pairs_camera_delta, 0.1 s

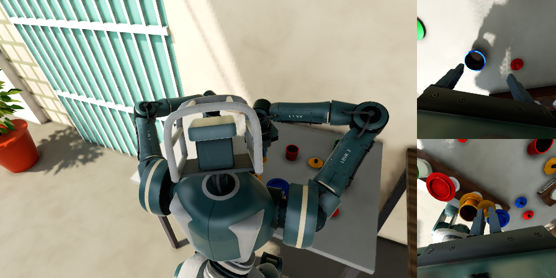R 199 60 991, 13 73 68, 94 -30 14, 11. L 36 -24 1292, 13 73 67, 63 46 -63, 96. Base. Camera 964, -13 -73 -67

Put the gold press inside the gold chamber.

R: position x=-35 y=+22 z=-11 rotation rx=-0.2 ry=-0.1 rz=+0.2 grip=-4 | L: position x=-12 y=-1 z=+29 rotation rx=+0.2 ry=-0.5 rz=-0.5 | base forward=+0 left=+0 turn_left=+0.0
